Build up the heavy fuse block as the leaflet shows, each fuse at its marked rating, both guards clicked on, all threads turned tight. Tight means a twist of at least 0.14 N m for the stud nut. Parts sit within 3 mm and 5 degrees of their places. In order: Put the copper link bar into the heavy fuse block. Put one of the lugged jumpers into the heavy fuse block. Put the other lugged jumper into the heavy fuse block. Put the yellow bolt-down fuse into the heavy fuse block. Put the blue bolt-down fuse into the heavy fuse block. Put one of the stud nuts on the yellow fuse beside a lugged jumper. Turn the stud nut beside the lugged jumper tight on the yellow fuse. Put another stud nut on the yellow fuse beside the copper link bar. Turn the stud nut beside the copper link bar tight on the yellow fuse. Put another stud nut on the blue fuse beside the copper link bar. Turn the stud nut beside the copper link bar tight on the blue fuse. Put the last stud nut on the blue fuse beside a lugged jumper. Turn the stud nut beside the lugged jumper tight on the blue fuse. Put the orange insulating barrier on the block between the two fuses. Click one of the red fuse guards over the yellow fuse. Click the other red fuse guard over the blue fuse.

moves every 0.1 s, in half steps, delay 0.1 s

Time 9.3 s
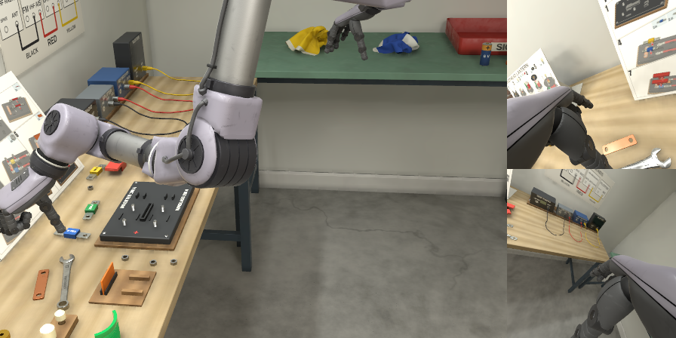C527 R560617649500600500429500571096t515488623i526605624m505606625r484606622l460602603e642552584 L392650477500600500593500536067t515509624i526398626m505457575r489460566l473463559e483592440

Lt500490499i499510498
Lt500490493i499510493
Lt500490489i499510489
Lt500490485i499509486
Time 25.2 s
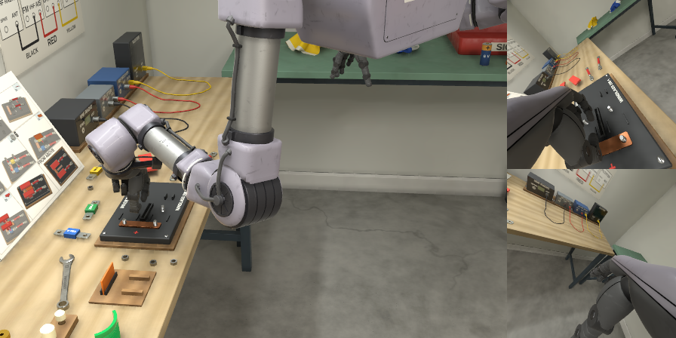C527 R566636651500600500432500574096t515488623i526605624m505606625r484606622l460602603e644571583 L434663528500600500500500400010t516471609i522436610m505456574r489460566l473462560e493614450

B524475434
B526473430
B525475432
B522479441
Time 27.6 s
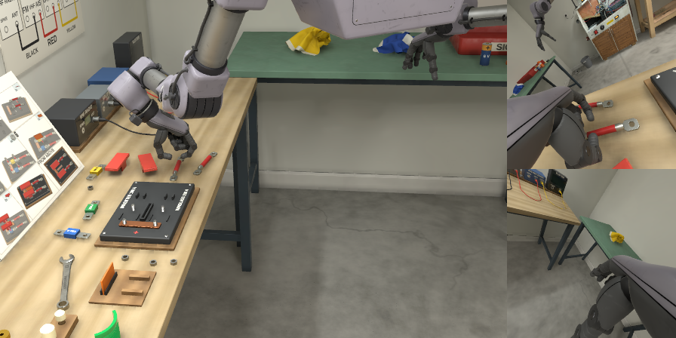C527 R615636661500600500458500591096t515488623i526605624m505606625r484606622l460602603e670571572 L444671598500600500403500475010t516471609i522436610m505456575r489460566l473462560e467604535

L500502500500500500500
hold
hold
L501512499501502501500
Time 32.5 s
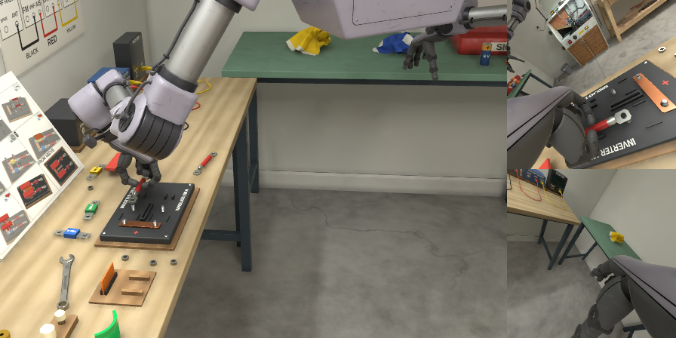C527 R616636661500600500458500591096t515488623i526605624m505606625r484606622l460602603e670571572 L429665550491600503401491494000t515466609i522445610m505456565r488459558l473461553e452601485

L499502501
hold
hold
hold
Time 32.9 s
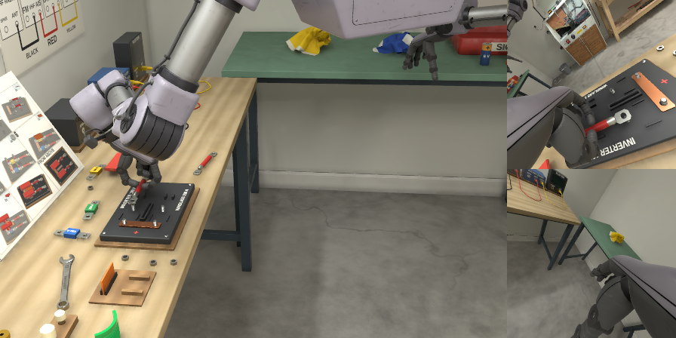C527 R615636661500600500458500591096t515488623i526605624m505606625r484606622l460602603e670571572 L429666550490599503401490495000t515466609i522445610m505456565r488459558l473461553e453601486

L500500500
hold
L501506499496502501500
L504512499494504503500
L504512501
L501508501
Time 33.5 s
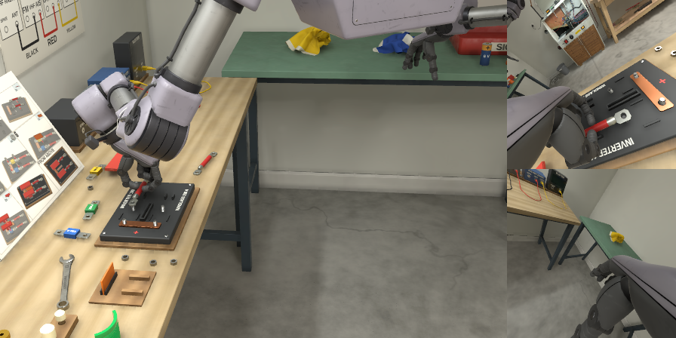C527 R615636661500600500458500591096t515488623i526605624m505606625r484606622l460602603e670571572 L430667550489599501401489496000t515466609i522445610m505456565r488459558l473461553e454602487

L497506500
L500508500
L500510500
L500510500
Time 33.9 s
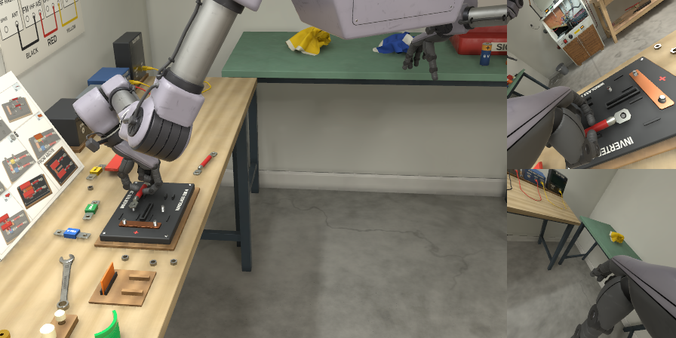C527 R615636661500600500458500591096t515488623i526605624m505606625r484606622l460602603e670571572 L430669550489599501401489496000t515466609i522445610m505456565r488459558l473461553e455603488

L500506500
hold
hold
L500506500t501498499i500502499
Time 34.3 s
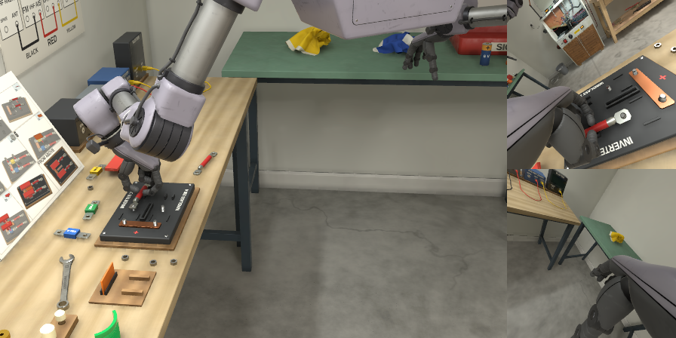C527 R615636661500600500458500591096t515488623i526605624m505606625r484606622l460602603e670571572 L430670550489599501401489497000t515466609i522445609m505456565r488459558l473461553e456604489

Lt500499500i500500501
Lt500501500i500499501
Li500498501
L500498500t500501500
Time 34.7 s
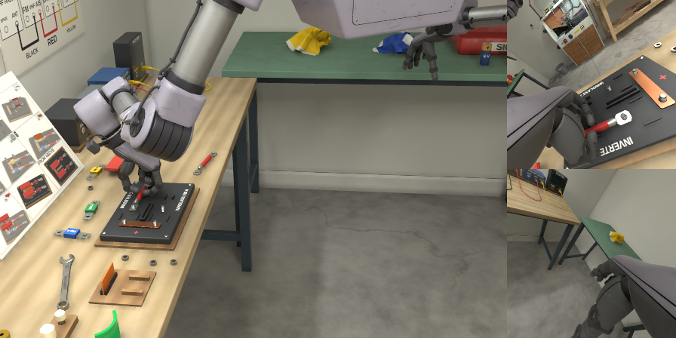C527 R615636661500600500458500591096t515488623i526605624m505606625r484606622l460602603e670571572 L430670550489599501401489497001t515467609i522446609m505456565r488459558l473461553e456604489

L500490500t500502500i500497501
L500484500t500505500i501493501m500500501
L499482499t500503499m500501505r500501504l500501503
L499488499t500501500m500500506r500501506l500501505
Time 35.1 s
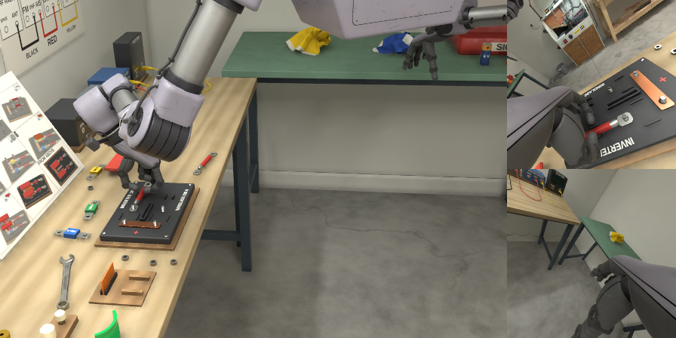C527 R615636661500600500458500591096t515488623i526605624m505606625r484606622l460602603e670571572 L430668550489599501401489497007t515470609i522440610m505456565r488459558l473461553e455603488

Lm500500506
Lm500500505r500500504l500500504
Lr500500503
L503498506t500501500i500499500m500500502
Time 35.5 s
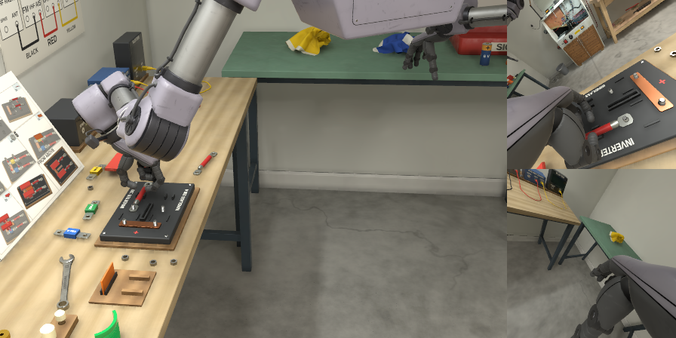C527 R615636661500600500458500591096t515488623i526605624m505606625r484606622l460602603e670571572 L430667550489599501401489496008t515470609i522438610m505457573r489460564l473462558e454602487

L519492531i500498500
L537486562500500497500
L552490589500502494500
L558496600499502493500
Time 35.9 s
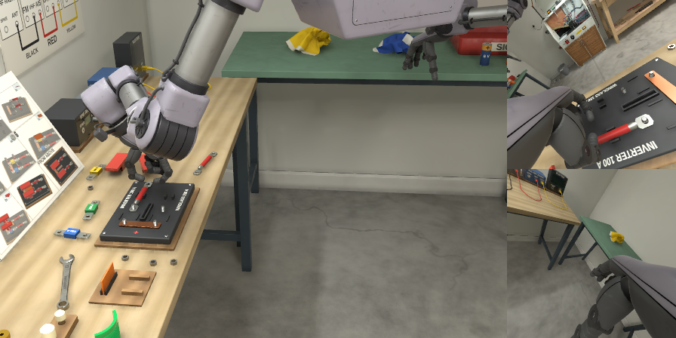C527 R615636661500600500458500591096t515488623i526605624m505606625r484606622l460602603e670571572 L435665558490600501401490497009t515471609i522436610m505457574r489460566l473462559e457605492

L562500604499502493500
L562500604499502496500
L563500603499504496500
L562500602500502494500
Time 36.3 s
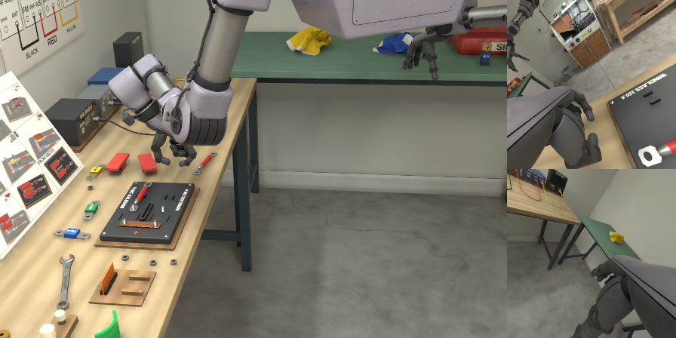C527 R615636661500600500458500591096t515488623i526605624m505606625r484606622l460602603e670571572 L448665580495600500400495498010t515471609i522436610m505457574r489460566l473462559e470610515

L560498603499502493500
L558502597500502494500
L547520577500502497500
L529538547500502497500
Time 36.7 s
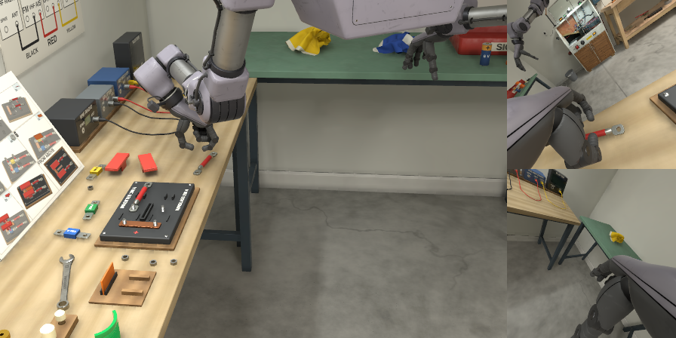C527 R615636661500600500458500591096t515488623i526605624m505606625r484606622l460602603e670571572 L460665600499600500400499500010t515471609i522436610m505457574r489460566l473462559e479607537

L512534519
L501520507
hold
L500504500
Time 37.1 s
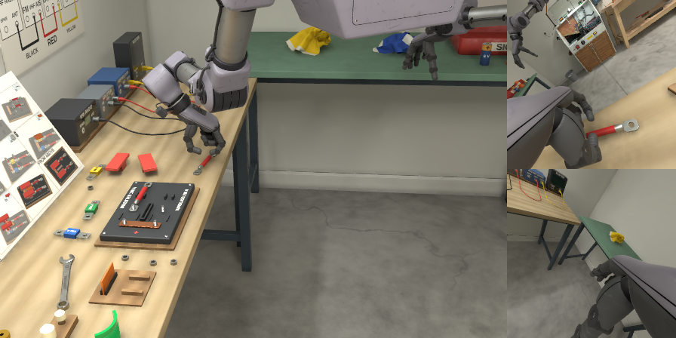C527 R615636661500600500458500591096t515488623i526605624m505606625r484606622l460602603e670571572 L463671604500600499400500501010t515471609i522436610m505457574r489460566l473462559e480604544

hold
hold
hold
L499512496
L499524493501500501500
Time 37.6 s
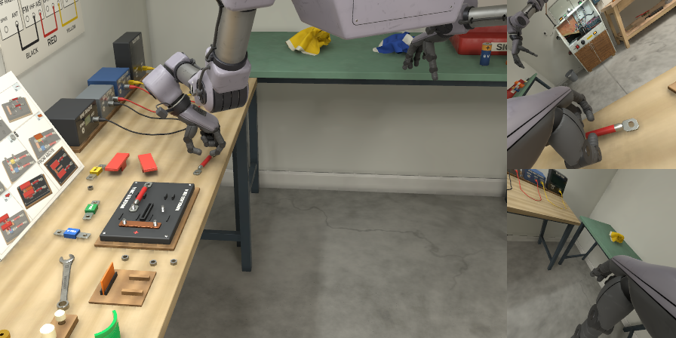C527 R615636661500600500458500591096t515488623i526605624m505606625r484606622l460602603e670571572 L463672604500600500400500501010t515471609i522436610m505457574r489460566l473462559e480604544

L500528494
L501520499
L499514501
L499508501
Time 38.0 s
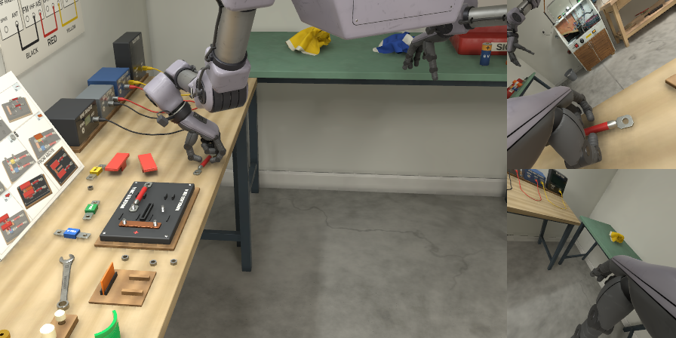C527 R615636661500600500458500591096t515488623i526605624m505606625r484606622l460602603e670571572 L463677603500600500400500501010t515471609i522436610m505457574r489460566l473462559e480604544

L500504500
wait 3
Lt501496500i500504500
Lt500494500i499505500
Li499505500
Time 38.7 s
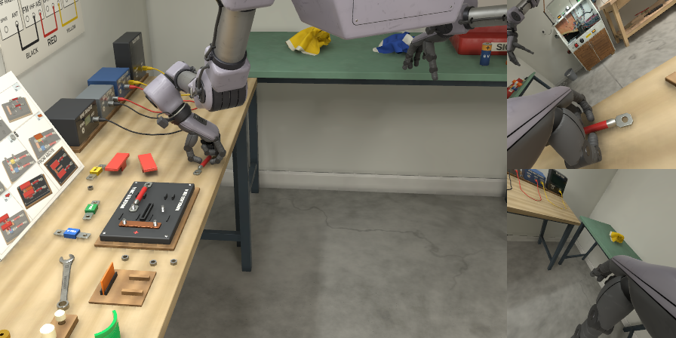C527 R615636661500600500458500591096t515488623i526605624m505606625r484606622l460602603e670571572 L463677604500600500400500501009t515470609i522437610m505457574r489460566l473462559e479604545

Li500505500
Li499505500
Lt500498499i499506499
Lt501500498i500502498
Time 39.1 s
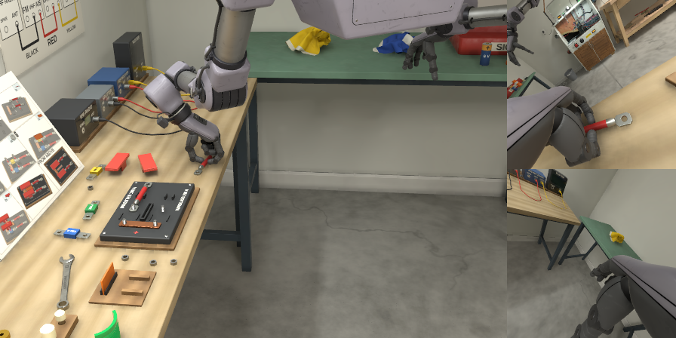C527 R615636661500600500458500591096t515488623i526605624m505606625r484606622l460602603e670571572 L463677604500600500400500501001t515465609i522443610m505457574r489460566l473462559e479604545

Lt501497497i500503497m500500497r500500497l500500498
hold
L501500501t501495499i500504499m500500497r500500497l500500497
Lm500500497r500500497
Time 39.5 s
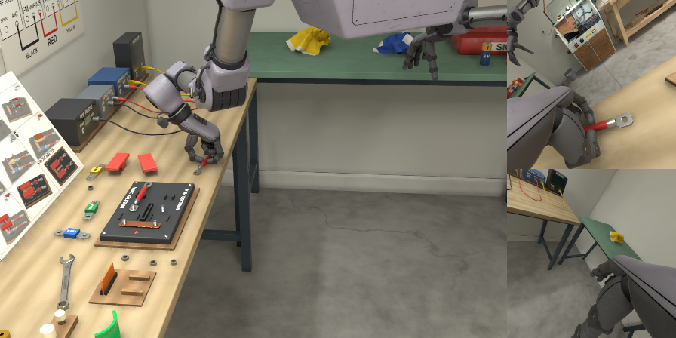C527 R615636661500600500458500591096t515488623i526605624m505606625r484606622l460602603e670571572 L463678603500600500400500501000t515465607i522444609m505457572r489460564l473462558e479604545

Lm500500497l500500498
Li500504498m500500497r500500497l500500498
Lm500500497r500499497l500500498
hold
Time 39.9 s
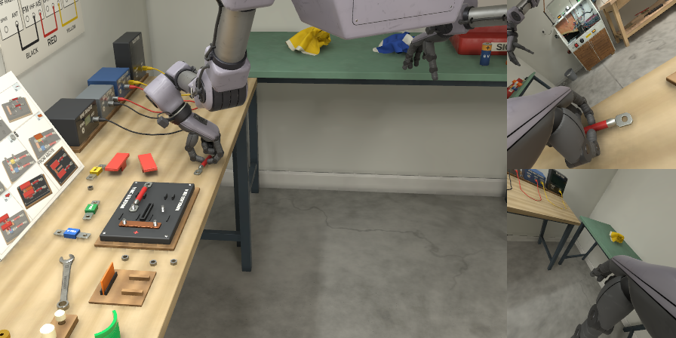C527 R615636661500600500458500591096t515488623i526605624m505606625r484606622l460602603e670571572 L463677604500600500400500501000t515465608i522444610m505457568r489460560l473462555e480604545

Lm500499497l500499498
Lr500499499
L500502497
hold
hold
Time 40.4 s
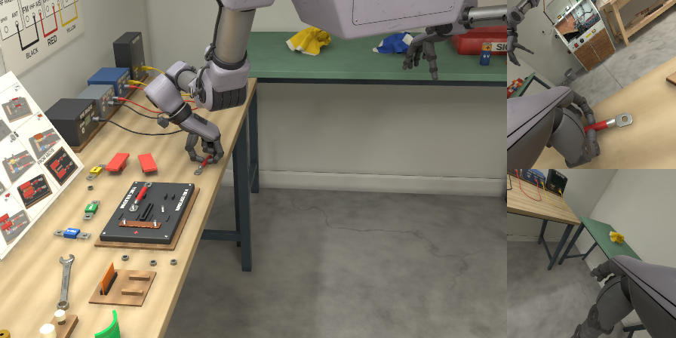C527 R615636661500600500458500591096t515488623i526605624m505606625r484606622l460602603e670571572 L463677604500600500400500501000t515465608i522444610m505456565r488458558l473461553e480604545

hold
L500490500
L499474499
L499446493
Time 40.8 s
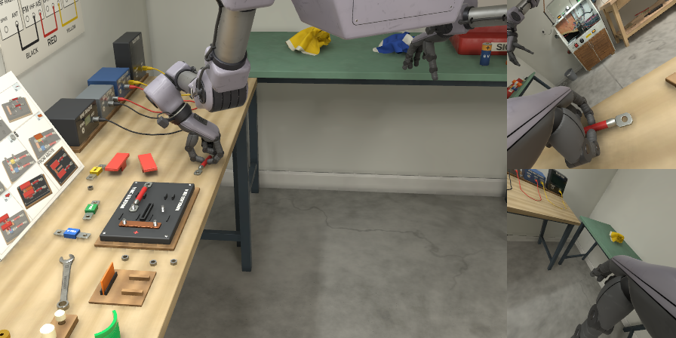C527 R615636661500600500458500591096t515488623i526605624m505606625r484606622l460602603e670571572 L463677603500600500400500501000t515465608i522444610m505456564r488458558l473461553e480604544

L495426480500498500500
L484442443500494500500
L471468406499490499500
L465490383499490499500
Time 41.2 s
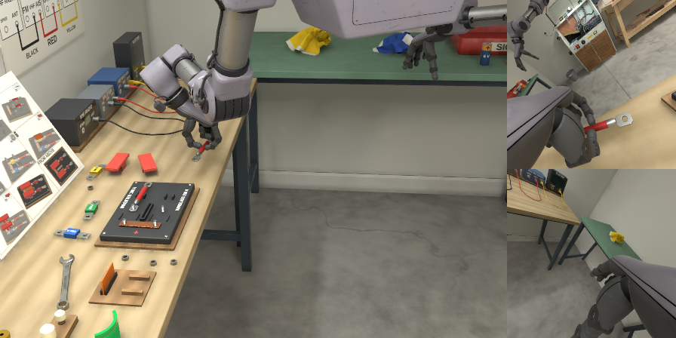C527 R616636662500600500458500591096t515488623i526605624m505606625r484606622l460602603e670571572 L461665599499600501400499499000t515465608i522444610m505456564r488458558l473461553e481608536

L464494382500488500500
L465496383500488500500
L465496383499488499500
L465496383499490499500
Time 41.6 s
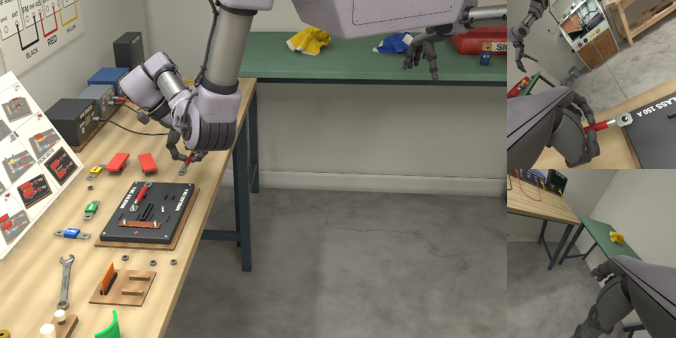C527 R615636661500600500458500591096t515488623i526605624m505606625r484606622l460602603e670571572 L454663575499600501400499491000t515465608i522444610m505456564r488458558l473461553e473612509

L468496389500490500500t500497499i500504497l500499499
L473506406501492499500
L480518433501494499500
L489520466
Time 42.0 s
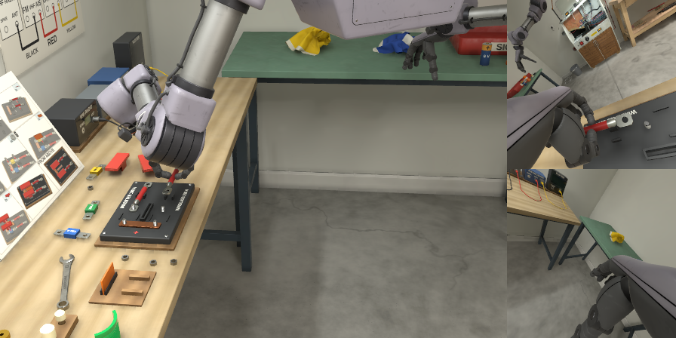C527 R615636661500600500458500591096t515488623i526605624m505606625r484606622l460602603e670571572 L448663552499600501401499484000t515465608i522444610m505456564r488458558l472461552e460604481

L496514490500498500500
L500508500
L500506503
L500504500
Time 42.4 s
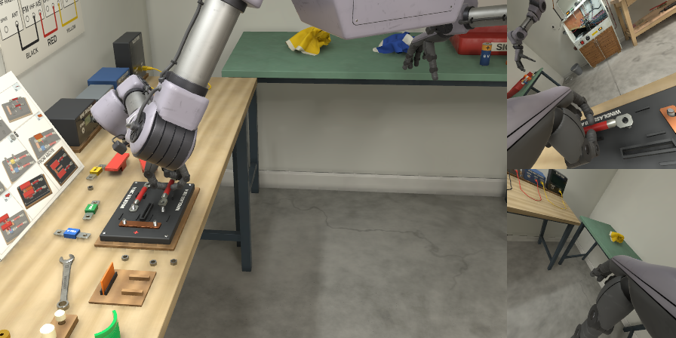C527 R615636661500600500458500591096t515488623i526605624m505606625r484606622l460602603e670571572 L446666548499600501402499482000t515465608i522444610m505456564r488458558l472460552e458602477

hold
hold
hold
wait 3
L500504503497498503500
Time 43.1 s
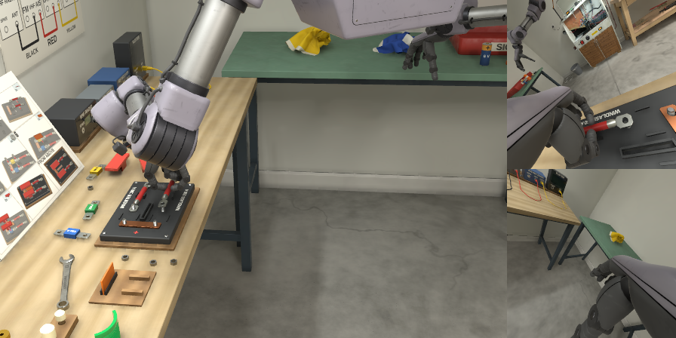C527 R615636661500600500458500591096t515488623i526605624m505606625r484606622l460602603e670571572 L446666548499600501402499482000t515465608i522444610m505456564r488458558l472460552e459602477

L499506504496498507500
L501506504497498506500
L501506501
L499508499
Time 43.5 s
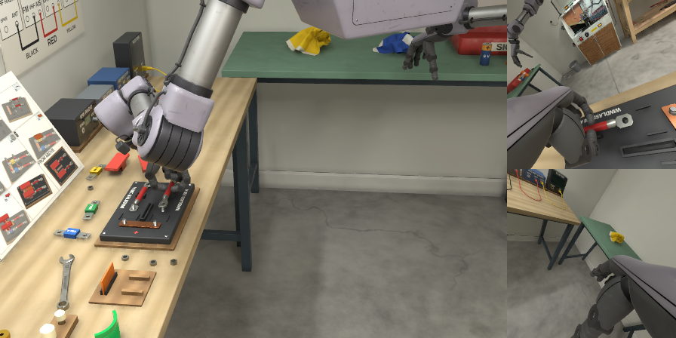C527 R615636661500600500458500591096t515488623i526605624m505606625r484606622l460602603e670571572 L446668548496600499402496481000t515465608i522444610m505456564r488458558l472460552e461603479

L500508500
L500510500
L500510500
L500506500
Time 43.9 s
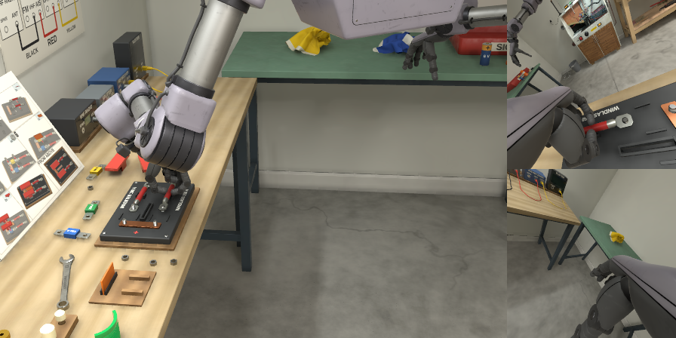C527 R615636661500600500458500591096t515488623i526605624m505606625r484606622l460602603e670571572 L446670548496600499402496481000t515465608i522444610m505456564r488458558l472460552e462604479

hold
hold
L500502500t500498499i500502499
L500504500t500499500i500500501
Lt500501500i500499500
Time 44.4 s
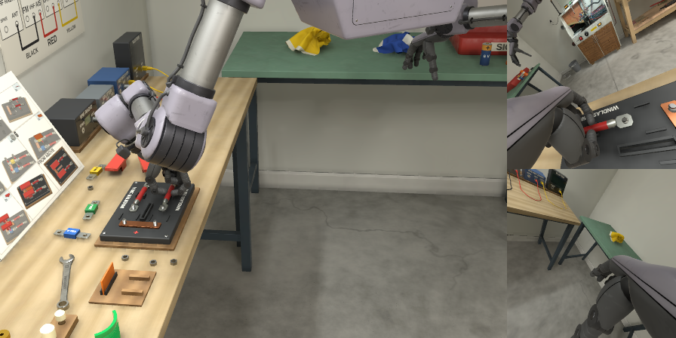C527 R615636661500600500458500591096t515488623i526605624m505606625r484606622l460602603e670571572 L446670548496600499402496481000t515465608i522444609m505456564r488458558l472460552e462604480

L500502500
L500496500t500502500i500498500
L500490500i500498500
L500484500t500504500i500494500m500501502r500501502l500501502
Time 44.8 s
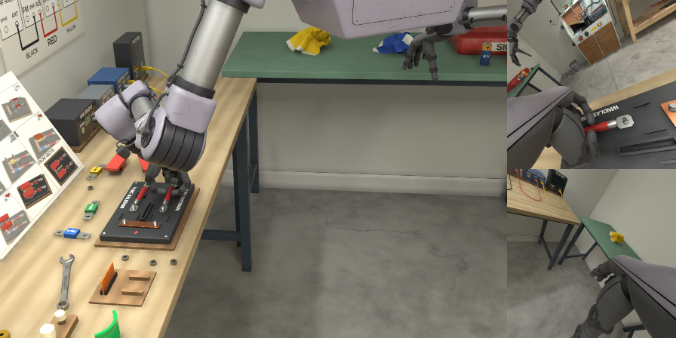C527 R615636661500600500458500591096t515488623i526605624m505606625r484606622l460602603e670571572 L446670548496600499402496481002t515466608i522443609m505456564r488458558l472460552e462604479

L500482500t501503500m500501505r500501505l500501504
L500488500t501502500m500501507r500502506l500501505
Lm500500506r500501505l500501505
Lm500500505r500501504l500501504
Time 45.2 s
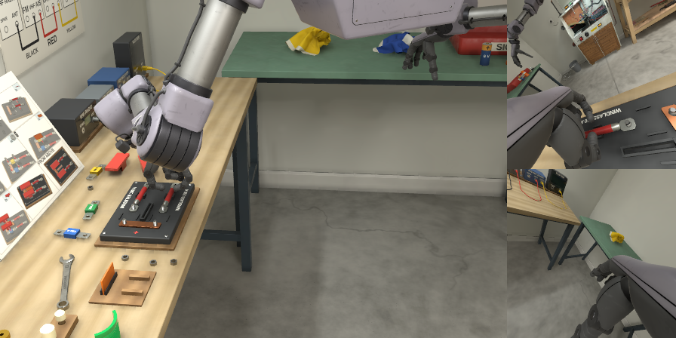C527 R615636661500600500458500591096t515488623i526605624m505606625r484606622l460602603e670571572 L446667548496600499402496481007t515470608i522438609m505457569r489459562l473462555e461603478

hold
L496500504500496500500t500501500i500498500
L468494525500478500500t500505500i500495500
L437488553500458500500t500508500i501492500
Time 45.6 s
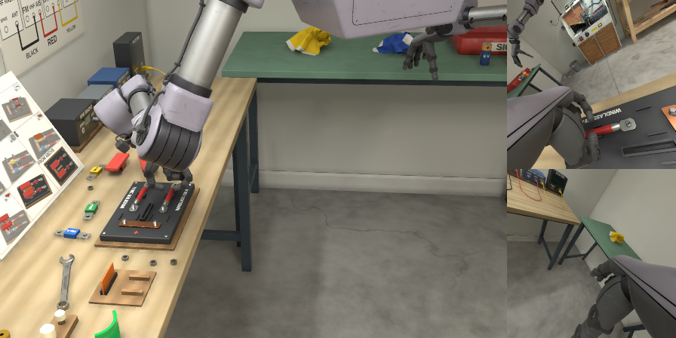C527 R615636661500600500458500591096t515488623i526605624m505606625r484606622l460602603e670571572 L446667548496600499402496480008t515470608i522437609m505457574r489460566l473462559e460603478

L411488575501442499500t500508501i501493501
L399494583501434499500t500505500
L399500583501432499500i500498500
L397500586501430499500
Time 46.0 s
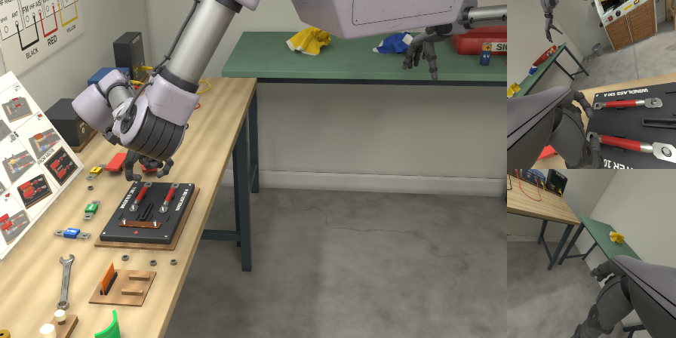C527 R615636661500600500458500591096t515488623i526605624m505606625r484606622l460602603e670571572 L430665562498600498416497446020t515478609i523429610m505457574r489460566l473462559e452601487

L397500586503430500500
L397500586504428501500
L397500586504428501500
L401502584504432501500
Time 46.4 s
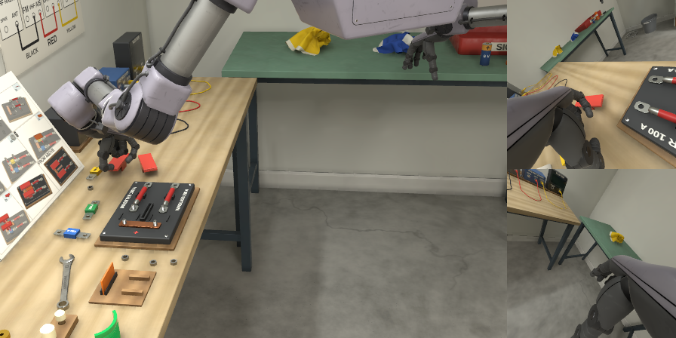C527 R615636661500600500458500591096t515488623i526605624m505606625r484606622l460602603e670571572 L409665579500600498452498412021t515479608i523428609m505457574r489460566l473462559e447600502

L418516571501444501500
L440530553500458503500
L468528528500478503500
L491518508
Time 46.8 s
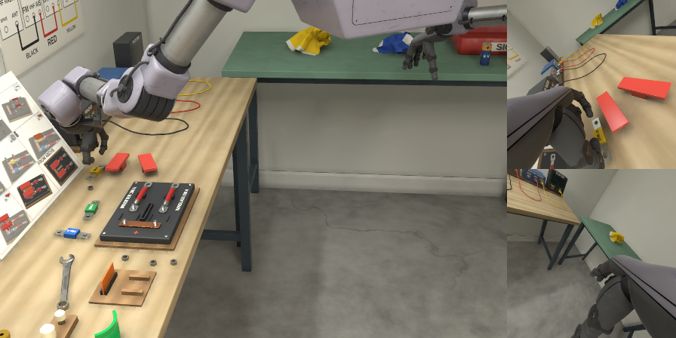C527 R615636661500600500458500591096t515488623i526605624m505606625r484606622l460602603e670571572 L392668594502600499491500400021t515479608i523428609m505457574r489460566l473462559e445597520

L500512500500498503500
hold
L500502500
hold
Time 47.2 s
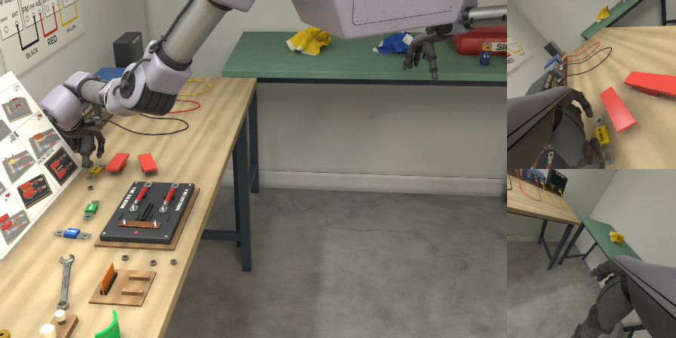C527 R615636661500600500458500591096t515488623i526605624m505606625r484606622l460602603e670571572 L391670595501600500495500400021t515479608i523428609m505457574r489460566l473462559e446596523

hold
hold
L503504494
L503510489501498501500
L502516490
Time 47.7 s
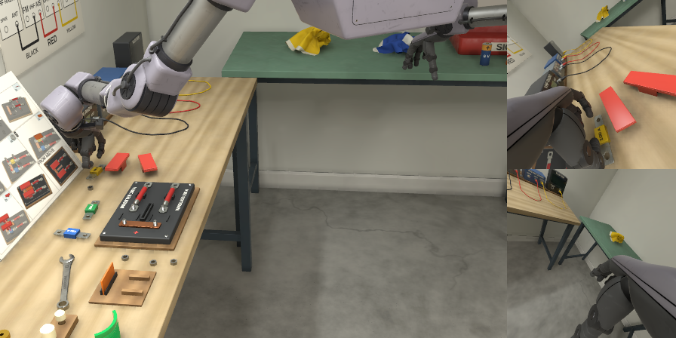C527 R615636661500600500458500591096t515488623i526605624m505606625r484606622l460602603e670571572 L391671594500600500495500400021t515479608i523428609m505457574r489460566l473462559e446597522

L500518497500498500500
L500516503
L501516501
L501514499
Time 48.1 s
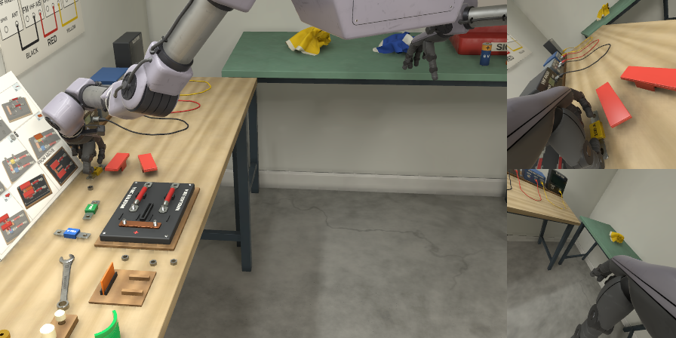C527 R615636661500600500458500591096t515488623i526605624m505606625r484606622l460602603e670571572 L391675594500600500496500400021t515479608i523428609m505457574r489460566l473462559e446597523

L500510500
hold
hold
hold
